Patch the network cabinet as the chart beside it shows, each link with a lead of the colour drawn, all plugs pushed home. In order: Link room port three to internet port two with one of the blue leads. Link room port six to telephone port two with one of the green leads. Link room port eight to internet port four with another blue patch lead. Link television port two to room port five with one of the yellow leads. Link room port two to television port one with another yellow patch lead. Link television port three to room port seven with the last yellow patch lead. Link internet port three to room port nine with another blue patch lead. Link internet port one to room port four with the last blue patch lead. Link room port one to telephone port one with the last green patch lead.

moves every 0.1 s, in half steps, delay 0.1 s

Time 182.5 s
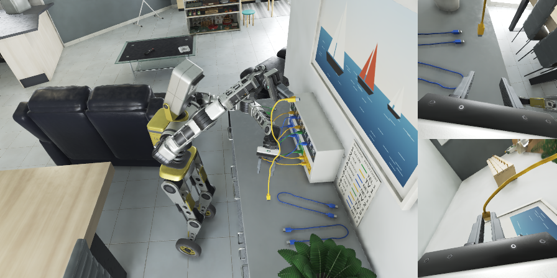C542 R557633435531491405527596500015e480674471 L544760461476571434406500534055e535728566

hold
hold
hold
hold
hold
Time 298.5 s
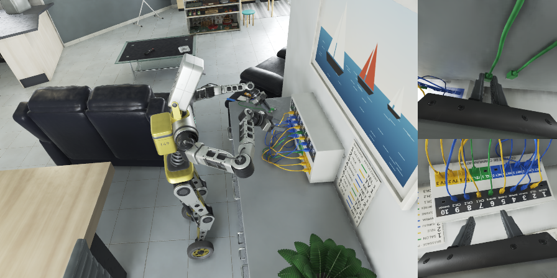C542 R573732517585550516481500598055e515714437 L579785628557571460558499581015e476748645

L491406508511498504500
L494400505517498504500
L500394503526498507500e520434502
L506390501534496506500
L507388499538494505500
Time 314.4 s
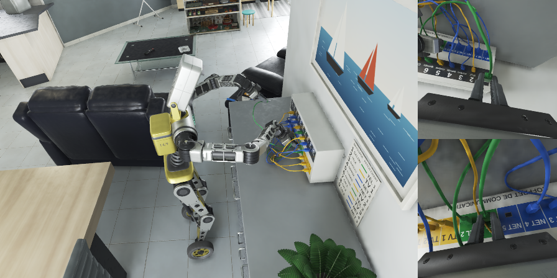C542 R602781527570572499500502600015e527728467 L564737584570571501498500600015e489728637

R506502498
R502502499
R497502500
R496502498
hold
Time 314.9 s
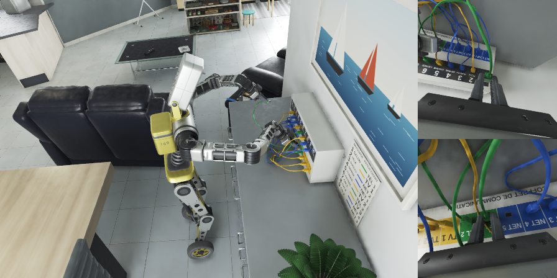C542 R602781527571571499499502600015e528727466 L566737584570571501498500600015e489728637

hold
R504502499500500503500
R510500500500500500500
R507500499
R503500500500500500515
R502500499
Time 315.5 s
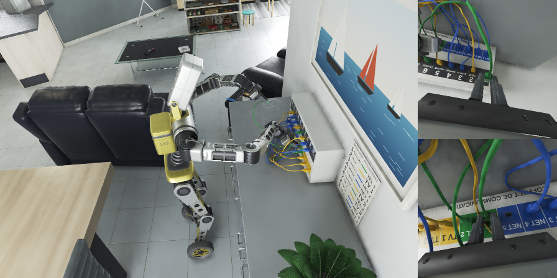C542 R602781527571570499499502600017e527727466 L565737584570571501498500600015e489728637

hold
hold
R502500499
R493490498
R483476498 L504506499
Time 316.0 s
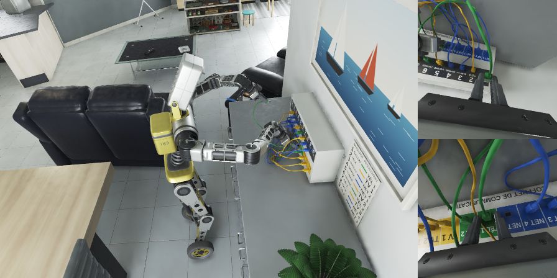C542 R601780527571570499499502600030e527727465 L565737584570571501498500600015e489728637

R470458499 L524528498499502498500
R460444502 L547550497
R454432501e495458481 L558550498
R450428500 L558538498
R446424498 L554532497
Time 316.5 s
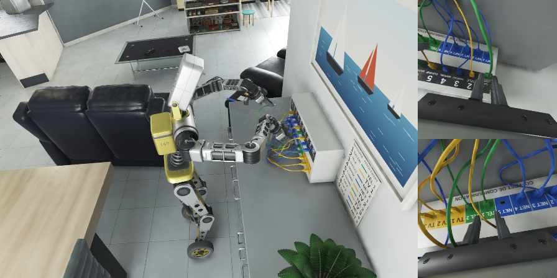C542 R591766526571570499499502600030e526718460 L577747583570571500499500600015e492733633

R445422499 L554530497
R446422501 L554530497
R448422499500500497500e489456486 L551528496
R445422499502500493500e487456487 L532518497
R445422499502500490500e487460490 L510508500
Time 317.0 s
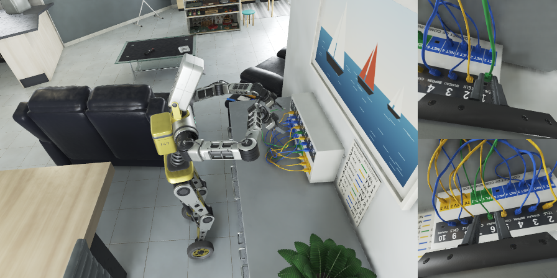C542 R576744526573569500499501600030e523708455 L590754582570571500499500600015e497735626

R453432500502500490500e488468492
R466448500502500493500
R482472500502500496500
hold
hold
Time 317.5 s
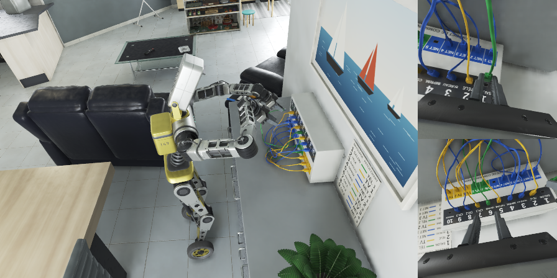C542 R568733526577564501499499600030e521703454 L590755583571571500499500600015e497735626

hold
hold
R500500500 L517496504
L532494510498502501500
L535496508
L527498504499500498500
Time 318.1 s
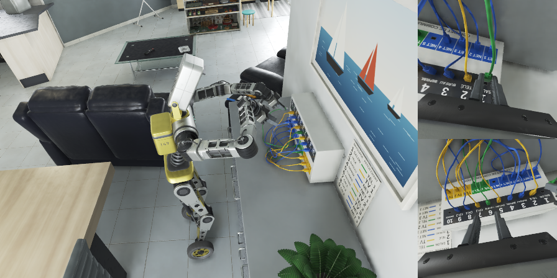C542 R569733526577564501499500600030e521703454 L595754584570571499500501600015e498734623

L520498499
L516498500
L513500500
L513500500
L513500500
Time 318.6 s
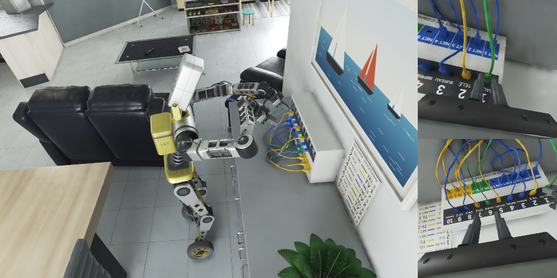C542 R569733526577564501499500600030e521703454 L599754584571571499500501600015e500733620

L514500501
L518500500
L526500500
L528500500
L528500500
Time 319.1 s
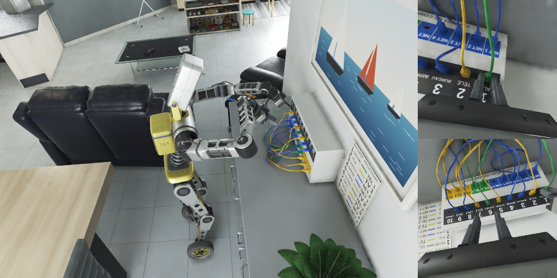C542 R568733526577564501499500600030e521703454 L602754584569572499499501600015e502732616

L528500500
L530500501
hold
L530500499
L518500500
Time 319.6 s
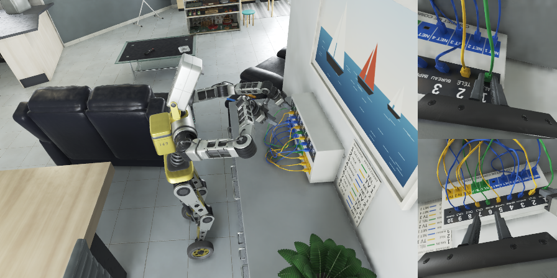C542 R567732526577564501499500600030e521703454 L602754584568573500500501600015e503732615

L510500500e493496516
L503500500e493500516
L499500498
hold
hold
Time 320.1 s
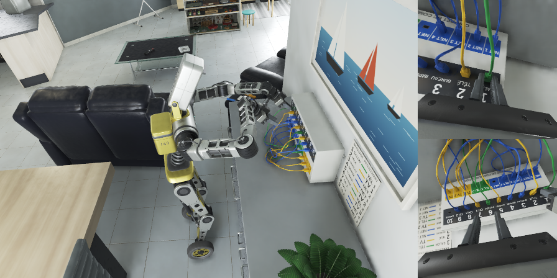C542 R569733526576564501499500600030e521702454 L602754584570571499500501600015e502732618

hold
L507498499
L512498498
L508498501
L504498499499500498515
L503498500
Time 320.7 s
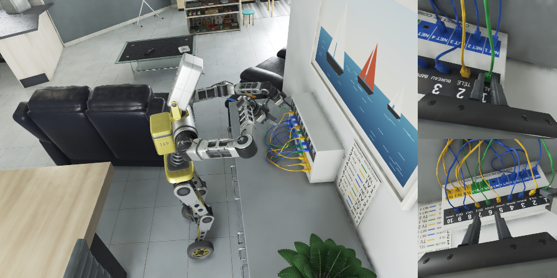C542 R568733526577564501499499600030e521702454 L602754584570572499500501600015e502732617

hold
hold
R500500497499500498500 L497498500
R510498481500492490500 L489488499
R518496465500482482500 L477472501
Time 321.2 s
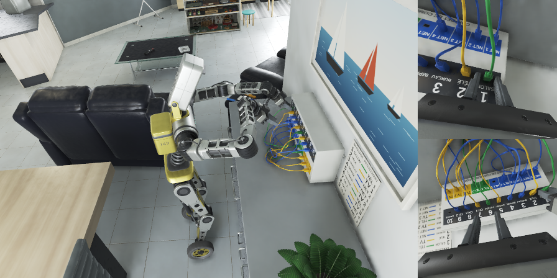C542 R569733526577563501498500600030e520703451 L602753584570571499500502600030e501732618

R519494453502476477500 L462454501
R518494456502478477500 L449444501
R511496473501486486500 L434440502
L422442502502500499500
L412448510502496493500e465486555
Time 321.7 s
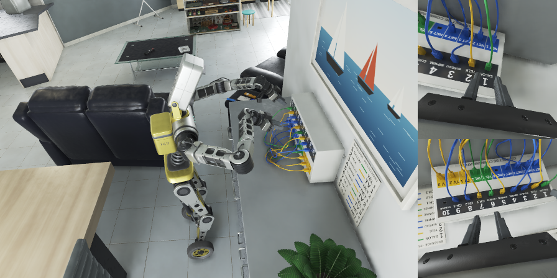C542 R573732516585550516482500598030e514709437 L589740584571571499500502600030e497728627

L408460521503490487500e457492558
R500500500 L406474534503484479500e447506565
L408486542503480472500e438516567
L421498542502482475500
L440496534502484477500
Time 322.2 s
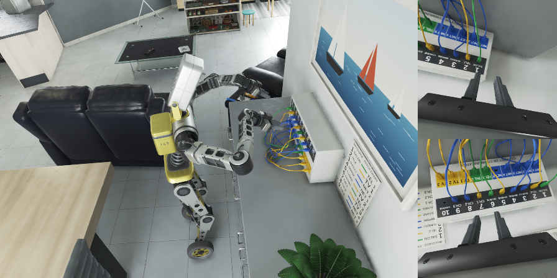C542 R573732516585550516482500598030e514709437 L565732592582557510488500599030e483729643

L466500518503490487500
L488502507
hold
hold
hold
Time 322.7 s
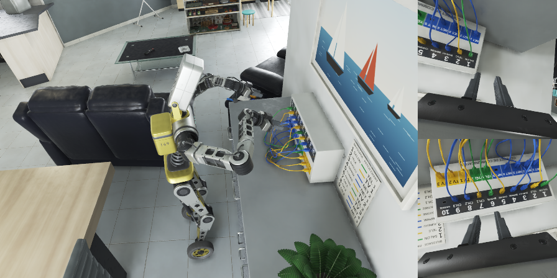C542 R573732516585550516482500598030e514709437 L559732595585550515482500598030e480731646

hold
hold
hold
hold
hold
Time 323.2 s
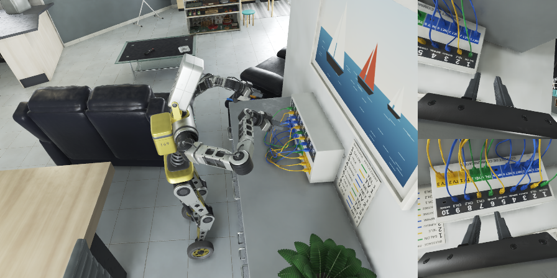C542 R573732517585550516482500598030e514709437 L559732595585550515482500598030e480731646

hold
hold
hold
hold
hold
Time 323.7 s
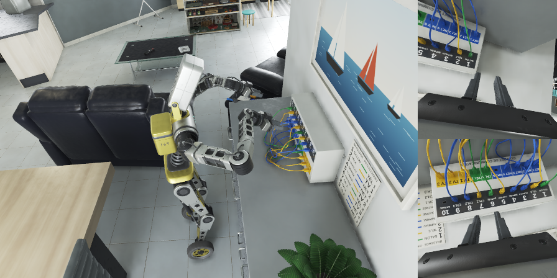C542 R573732517585550516482500598030e514709437 L559732595585550515482500598030e480731646

done
